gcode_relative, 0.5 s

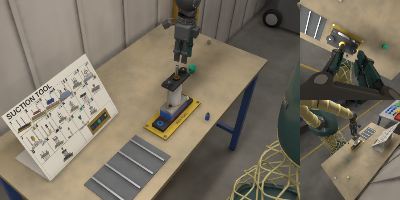R 561 -189 310, 0 0 -100, -29 -96 0, 36. Base. Camera 521 848 1058, 11 -71 -69, -99 -16 1

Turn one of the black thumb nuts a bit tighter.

G91 G1 X-5.5 Y-12.1 Z-45.4 A-0.2 B-0.1 C13.1 S36.1
